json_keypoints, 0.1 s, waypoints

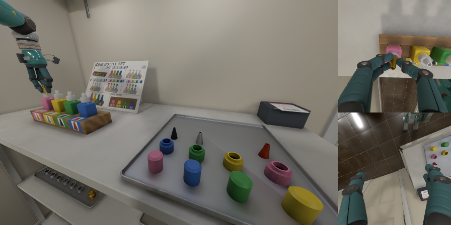R 398 -317 367, 1 0 -100, 0 100 0, 126, tips 0 -75 146, 12 74 147, -12 74 147. L 231 785 138, 2 -1 -100, 31 -95 1, 7, tips 0 12 146, 12 -10 146, -12 -14 146. Base. Head 39 20. Camera 180 59 207, 73 59 -34, 63 -78 0
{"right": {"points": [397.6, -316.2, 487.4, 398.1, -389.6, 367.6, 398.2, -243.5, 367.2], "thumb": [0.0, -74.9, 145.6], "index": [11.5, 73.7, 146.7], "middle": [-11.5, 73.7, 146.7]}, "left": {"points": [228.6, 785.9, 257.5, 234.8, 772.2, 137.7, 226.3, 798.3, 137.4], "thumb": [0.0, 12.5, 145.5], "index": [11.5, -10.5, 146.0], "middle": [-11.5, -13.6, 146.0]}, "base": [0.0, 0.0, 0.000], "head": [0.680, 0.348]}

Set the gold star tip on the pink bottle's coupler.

{"right": {"points": [397.3, -316.0, 487.5, 397.3, -388.8, 367.4, 397.6, -242.7, 367.6], "index": [11.5, 73.6, 146.8], "middle": [-11.5, 73.6, 146.8]}, "left": {"points": [230.0, 785.7, 258.4, 235.1, 772.4, 138.5, 226.6, 798.2, 138.3], "thumb": [0.0, 14.0, 145.5], "index": [11.5, -11.0, 146.0], "middle": [-11.5, -14.1, 146.0]}, "base": [-0.1, 0.1, 0.000]}
